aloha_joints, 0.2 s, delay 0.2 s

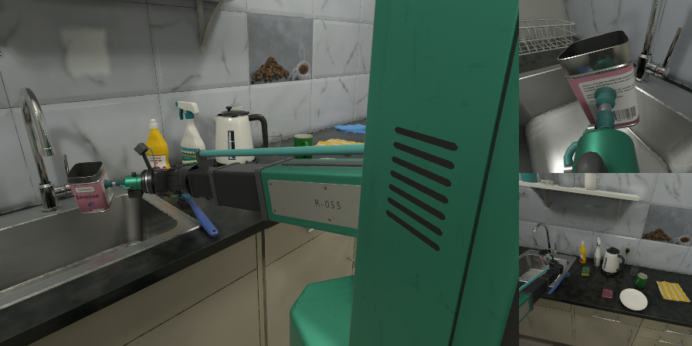R joints -30 79 139 88 99 -53 62, 677 537 111, 13 99 0, 96 -13 24, 0. Torso joints 609. Camera -191 320 405, 92 -21 -33, -23 -97 -3
[-0.522, 1.373, 0.139, 0.088, 1.721, -0.931, 1.081, 0.00, 0.609]

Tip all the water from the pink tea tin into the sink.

[-0.570, 1.374, 0.146, 0.096, 1.735, -0.890, 0.764, 0.00, 0.610]
